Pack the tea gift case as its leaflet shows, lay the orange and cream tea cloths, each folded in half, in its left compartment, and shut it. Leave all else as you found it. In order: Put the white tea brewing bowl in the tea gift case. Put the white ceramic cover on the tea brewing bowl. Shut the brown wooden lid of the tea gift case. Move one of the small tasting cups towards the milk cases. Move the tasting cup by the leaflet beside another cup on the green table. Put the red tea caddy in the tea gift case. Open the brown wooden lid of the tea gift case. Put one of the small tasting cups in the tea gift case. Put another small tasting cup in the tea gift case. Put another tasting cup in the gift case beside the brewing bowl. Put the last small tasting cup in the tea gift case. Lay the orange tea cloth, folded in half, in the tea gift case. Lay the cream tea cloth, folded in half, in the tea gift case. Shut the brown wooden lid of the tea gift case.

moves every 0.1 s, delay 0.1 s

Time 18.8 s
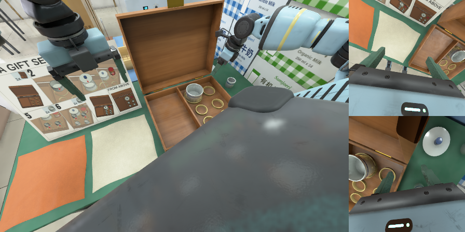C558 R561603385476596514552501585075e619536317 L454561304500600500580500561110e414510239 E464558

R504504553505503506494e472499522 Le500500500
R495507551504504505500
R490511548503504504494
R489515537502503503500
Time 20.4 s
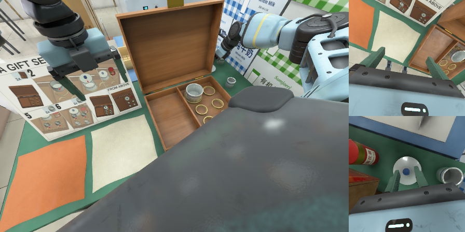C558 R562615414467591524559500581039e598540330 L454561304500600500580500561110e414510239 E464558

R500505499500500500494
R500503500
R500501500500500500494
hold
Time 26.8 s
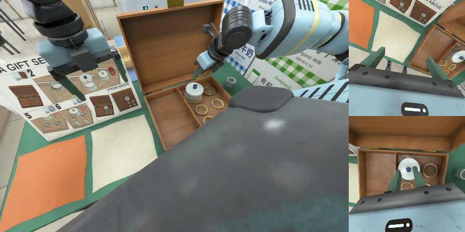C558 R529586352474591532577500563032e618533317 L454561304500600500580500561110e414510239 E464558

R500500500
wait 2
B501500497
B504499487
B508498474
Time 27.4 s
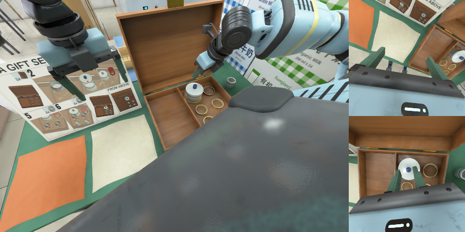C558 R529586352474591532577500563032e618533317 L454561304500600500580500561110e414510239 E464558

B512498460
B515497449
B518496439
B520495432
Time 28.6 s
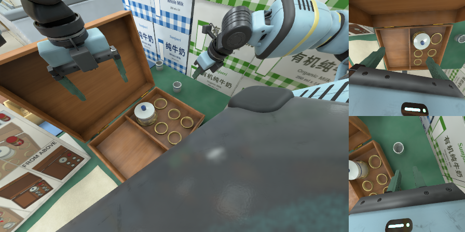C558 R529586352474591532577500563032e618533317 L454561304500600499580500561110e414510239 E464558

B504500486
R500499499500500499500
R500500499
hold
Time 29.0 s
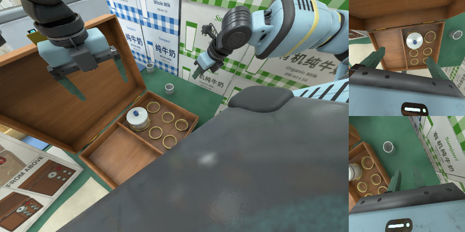C558 R529586352474591532577500563032e618533317 L454561304500600500580500561110e414510239 E464558

hold
L499498501
L492486506503497502500
L485472511506494504494
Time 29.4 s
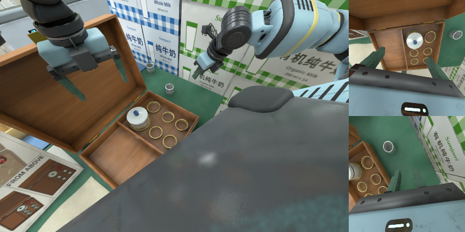C558 R529586352475591532577500563032e617533317 L454561304500600500580500561110e414510239 E464558

L478462515507491506500
L474457518508490508494
L473454519508489508494e515477497
L475453517507489508494e519477498
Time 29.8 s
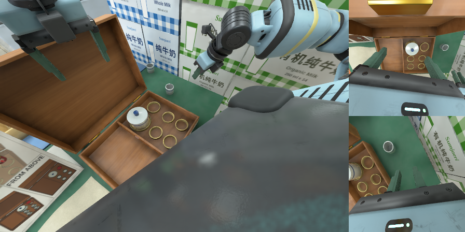C558 R529586352475591532577500563032e617533318 L445546311491599509572500570102e416503237 E464558

L477455515507490508494e520480500
L479460514506490508494e522484502
L482478511505491507493
L487496508504493505500
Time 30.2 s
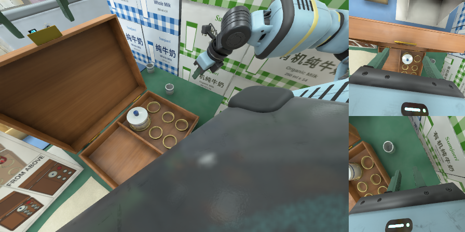C558 R529586352475591532577500563032e617533318 L434526318477596516559500580090e425494238 E464558

L493503504503497503500
hold
L500500500
hold
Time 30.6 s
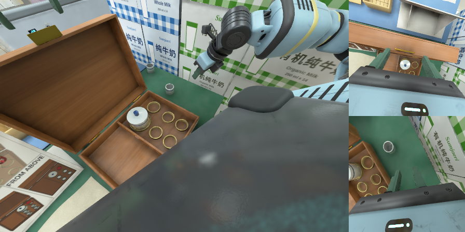C558 R529586352475591532577500563032e617533317 L431525320471594519554500584085e426494238 E464558

L500501500
L498507499
L495514498500499500494
L494517499
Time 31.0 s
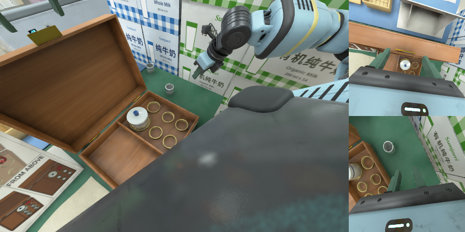C558 R529586352475591532577500563032e617533318 L430527319471594519554500584085e425494237 E464558

L494516502500500500494
L496512503
L498507501499500500494
hold
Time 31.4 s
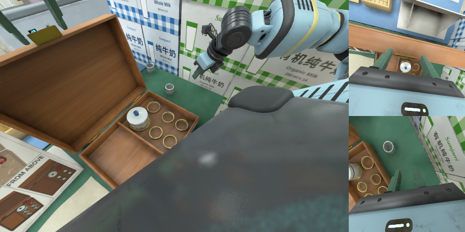C558 R529586352475591532577500563032e617533317 L428533320471594519554500584069e422497237 E464558

L500501500500500500494
hold
L500500500500500500494
hold
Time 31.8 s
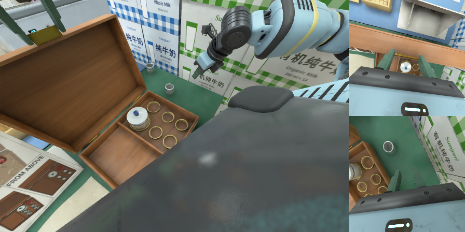C558 R529586352475591532577500563032e617533318 L428534320471594518554500584060e422497238 E464558

L500500500500500500494
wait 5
Le498504501
Le496510504
Le494514505
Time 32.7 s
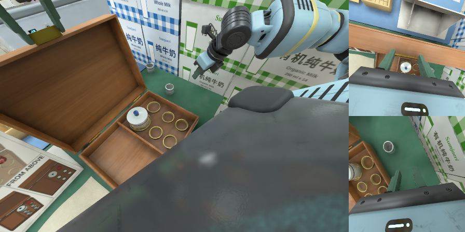C558 R529586352475591532577500563032e617533318 L428534320471594518554500584060e421498238 E464558

Le495514505
L502500499e496513505
L513498492498500497500e498507503
L526497483496500494500
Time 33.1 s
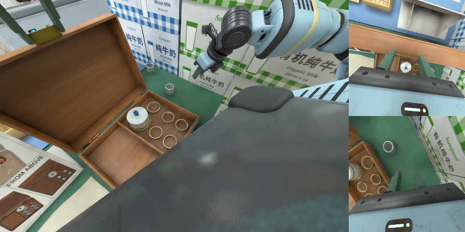C558 R529586352475591532577500563032e617533317 L429533319471594518554500584060e419504240 E464558

L538497475494501491500
L546500470493500489500e499495496
L548504469492500489500e500496497
L548509469492500489500e498503500
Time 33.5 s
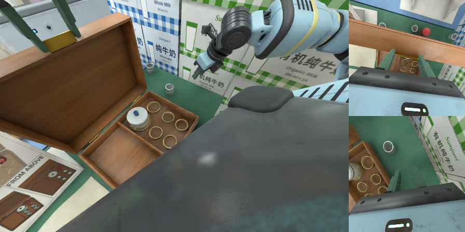C558 R529586352475591531577500563032e617533318 L446533308484598510554500584060e419503239 E464558

L548514469492501488500e497509503
L546518471492500488500e497511504
L544522472493500489500
L543525473493500489500
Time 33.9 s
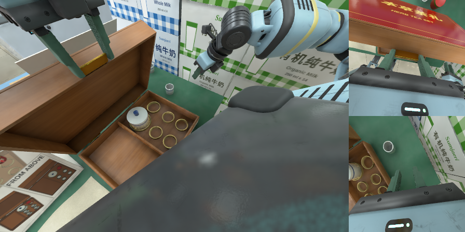C558 R529586352475591532577500563032e617533318 L466538295500600500554500584060e418505240 E464558

L542529474493500489500
L539532476493500490500
L537536477494500491500
L535539479494500491500
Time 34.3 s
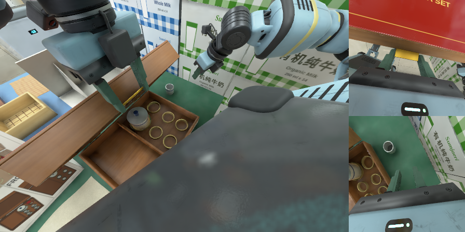C558 R529586352475591532577500563032e617533318 L484551284515599491554500584060e417513243 E464558

L531541481495500492500e499526507
L529544483496500494500e502526508
L526546485e505524508
L523548487500500500500
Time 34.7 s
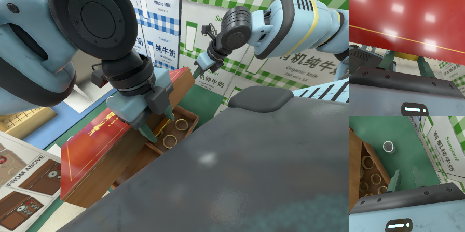C558 R529586352475591532577500563032e617533318 L497569275524596485554500584060e417524246 E464558

L519549489502500504500
L516550491504500507500
L512551494506500509500
L509550496507500510500
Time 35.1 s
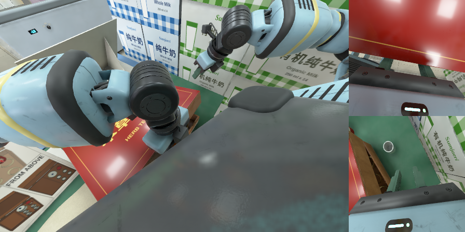C558 R529586352475591532577500563032e617533318 L505587270518598488554500584060e422532251 E464558

L506541498507500510500e522503510
L503531500505500508500
L502522501504500506500
L501518501503500504500e514499505
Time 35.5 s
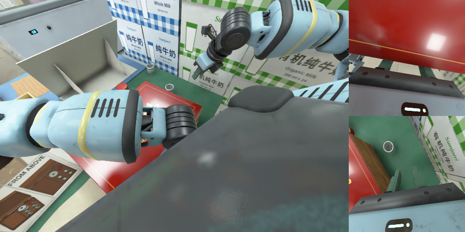C558 R529586352475591532577500563032e617533318 L507607268503600498554500584060e432535256 E464558

L500514502502500503500e508499503
L500512502501500503500e505507502
L500512502
hold
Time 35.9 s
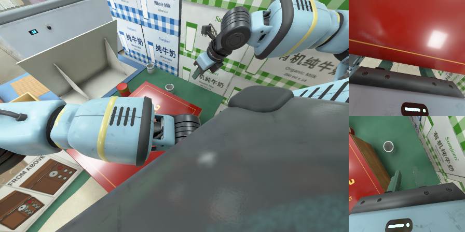C558 R529586352475591532577500563032e617533318 L508613269497600502554500584060e436536258 E464558

L500507501500500500500
hold
L500506502500500499525
hold
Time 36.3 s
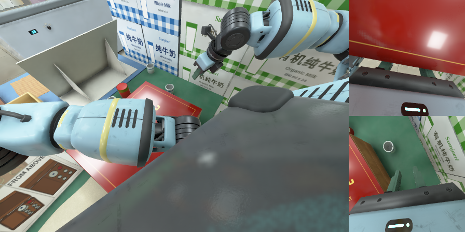C558 R529587352475591532577500563032e617533318 L508613269497600502554500584061e436536258 E464558

hold
hold
L500498499
L502488498
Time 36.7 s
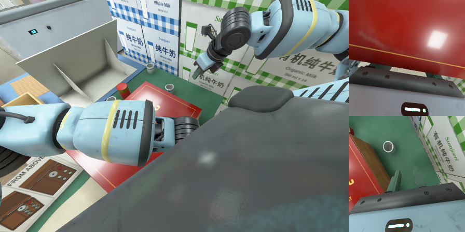C558 R529586352475591532577500563032e617533318 L508614269497600502554500584085e436537257 E464558

L504474498499500498500
L502462498497500495500
L498456499495500493500
L488458504495500493500
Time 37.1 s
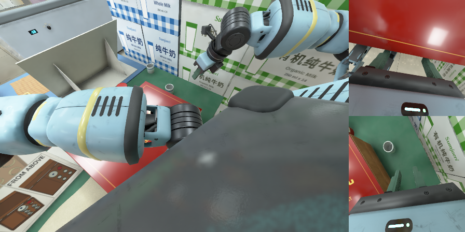C558 R529586352474591532577500563032e617533318 L508602268502600499554500584085e433534256 E464558

L478462510496500495500
L470467517499500499500e477483487
L468472522502500504500
L474477521504500506500
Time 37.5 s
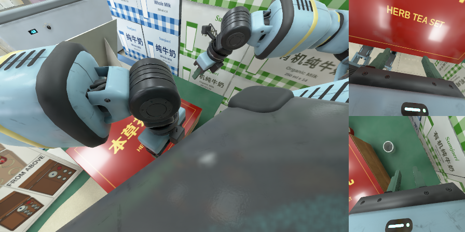C558 R529586352475591532577500563032e618533317 L498585273507600496554500584085e423527250 E464558

L481483517504500506500
L490491510502500504500
hold
L500500501
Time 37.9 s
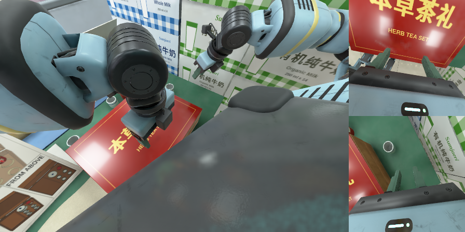C558 R529586352475591532577500563032e617533317 L491579279500600500554500584085e421521248 E464558

hold
B500500501
B502501508
B506502523
B510503540
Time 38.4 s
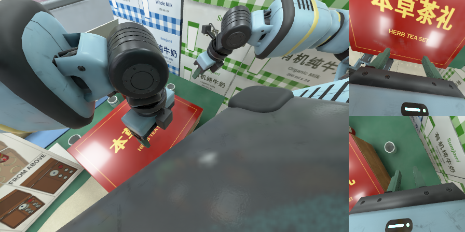C558 R529586352474591532577500563032e618533317 L491579279500600500554500584085e421521249 E463558

B513504554
B515505562
B516506565
B515506562
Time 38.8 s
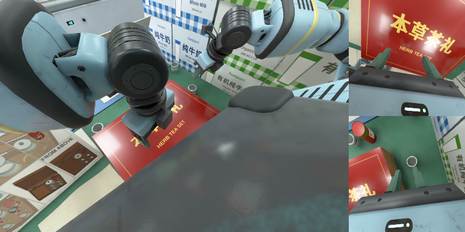C558 R529586352475591531577500563032e621533314 L491579279500600500554500584085e423521250 E464558

B513505555
B510503543
B506502527
hold
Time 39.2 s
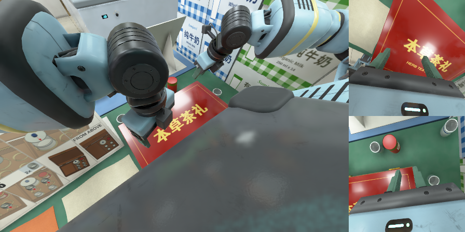C558 R529586352475592531578500563032e619533316 L491579279500600500554500584085e422521249 E464558

hold
hold
hold
hold
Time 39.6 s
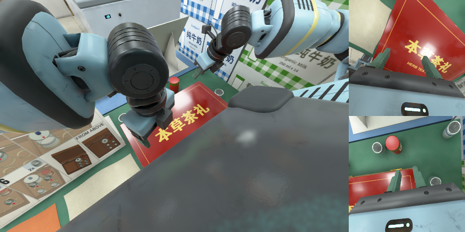C558 R529586352475591532577500563032e617533318 L491579279500600500554500584085e421521248 E464558

hold
hold
E503498
E521489
E551474
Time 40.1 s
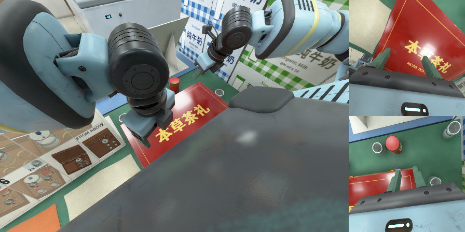C558 R530586352475591532578500563032e618533316 L492579279500600500555500584085e421521249 E464558

E581459
E598450
E595451
E572463
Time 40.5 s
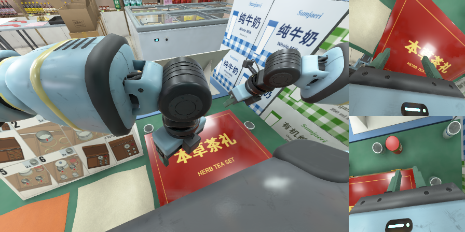C548 R569590334487591538594500534032e641537272 L509583278500600500579500561085e433525272 E483548

hold
hold
hold
hold
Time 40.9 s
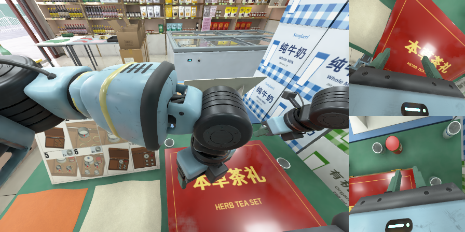C542 R589592319494591540599500515032e647539244 L519585275500600500589500545085e443527284 E494542

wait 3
R500501500 L500501500
Re500497500 Le500499500
Re500494500 Le500497500
Re499491501 Le500494499
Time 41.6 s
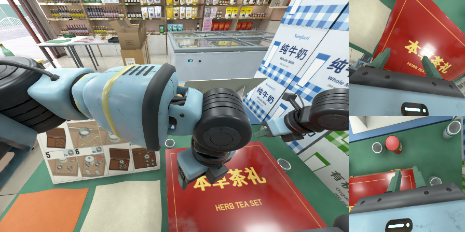C542 R589594319494591540599500515032e647540244 L519587276500600500589500545085e443528285 E494542

R500501500e499488501 Le500493499
R500501500e499485501 L500502500e500492499
Re499483502 Le501490498
Re498481502 Le501489498
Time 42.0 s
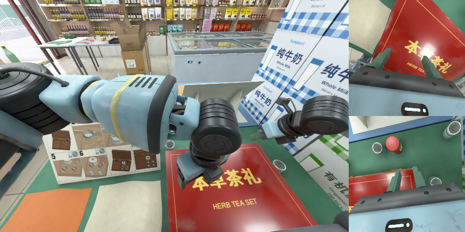C542 R589600321494591540599500515032e647541246 L519593277500600500589500545085e443531286 E494542

R500501500e498481503 Le500490497
Re497480504 Le501489497
Re497478504 Le501487496
R500501500e496478505 Le501488495
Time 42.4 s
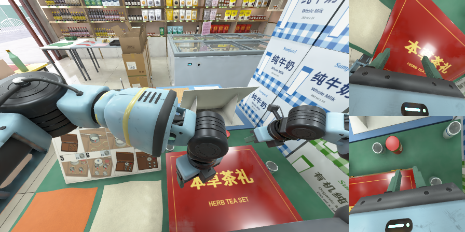C542 R588608324494591540599499515032e645541251 L519601281500600500589500545085e443535288 E494542

R499500500e496477506 L499500500e502486494
Re496479505 Le502487494
R500500499499500501500e496483504 L500500500e502491495
Re498487504 Le501493496
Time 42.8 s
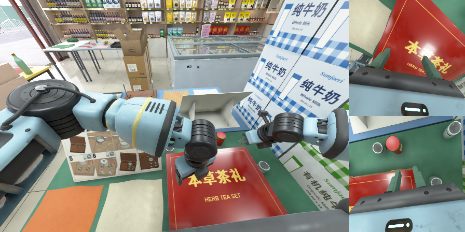C542 R588620329495591540599499515032e643543259 L518613286500600500589500545085e443541291 E494542

R500499500 L500499500
hold
hold
R500497501501500500500
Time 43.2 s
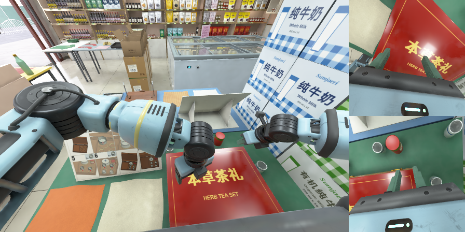C542 R588623331494592539599500515032e642542261 L518615287500600499589500545085e443541292 E494542

R500498500
hold
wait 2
R502499500
R504499500500500499500e500496499
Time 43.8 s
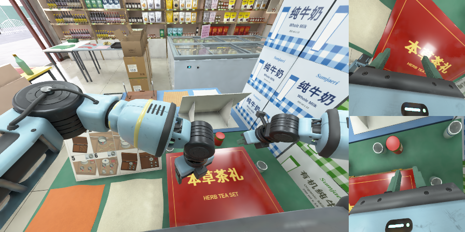C542 R588622331494591540599500515032e642542260 L518615287500600500589500545085e443541291 E494542

R507498500e500496498
R509496501500501498500e501496497
R512497500500501498500e503498494
R514495500501500497500e505498490
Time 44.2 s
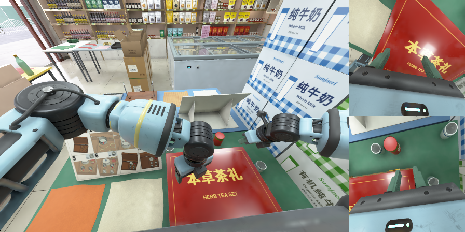C542 R590622331496592540599498515032e642541260 L518616288500600500589500545085e443541292 E494542

R516494500501500497500e505497490
R517494499500500497500e504496491
R519495498500500497500e505500488
R520494498500500497500e506501487
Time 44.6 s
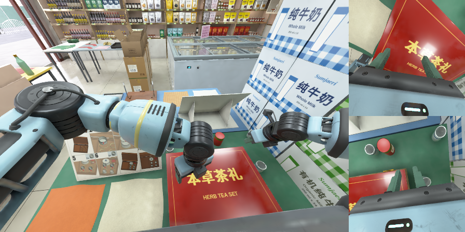C542 R597620331499591541599494515032e644540256 L518616288500600500589500545085e443541292 E494542

R520494497500501497500e506501487
R519496496500500498500e506504486
R518496496499500498500e506505486
R517497495499499498500e504505487 Le500500501
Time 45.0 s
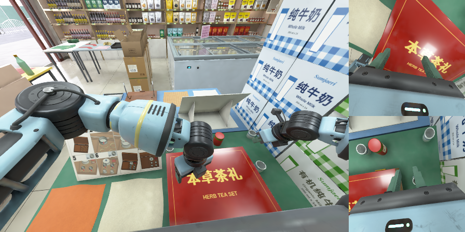C542 R604618330503591541599491514032e647542250 L518616288500600500589500545085e443541292 E494542

R514499495e505508486
R511499494499498500500e505512486
R509500494498497500500e504511488
R506503495498497501500e502512491
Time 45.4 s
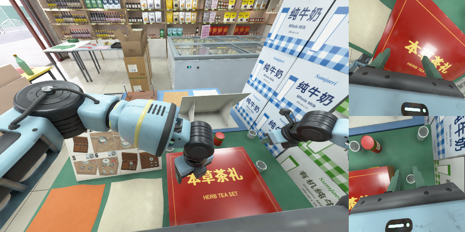C542 R611617328503592539598489516032e649545243 L518616288500600500589500545085e443541292 E494542

R502504496499496501500e502514492
R498503497499495502500e501514493
R495504498498494502500e500502499
R491504499499493502500e499519498 Le500500499
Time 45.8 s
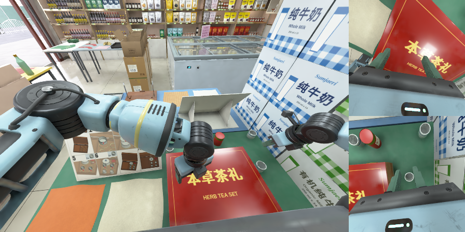C542 R612618325499593537597492523032e650550239 L518616288500600500589500545085e443541292 E494542

R487504500499492503500e498528498
R479507502499489504500e497535501
R472508504499486504500e495533508
R471503506500486504500e494525511
